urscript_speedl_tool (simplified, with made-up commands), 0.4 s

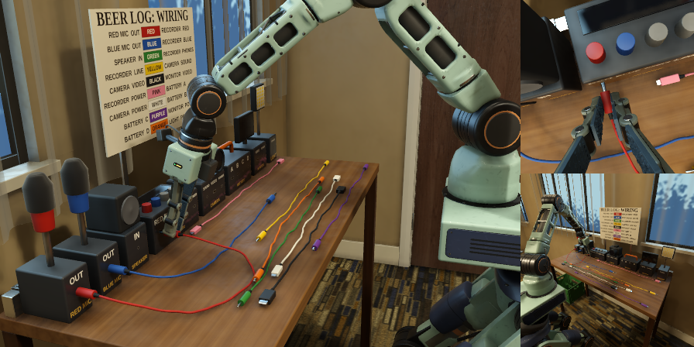R -189 413 979, -31 94 12, 37 0 93, 14. Base. Camera 480, -1 30 95, 100 3 0

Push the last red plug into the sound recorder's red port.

speedl(in_tool([0.024, -0.002, 0.009, 0.00, 0.00, 0.00]), a=5)
rq_move(255)
set_base([0.000, 0.000, 0.000])
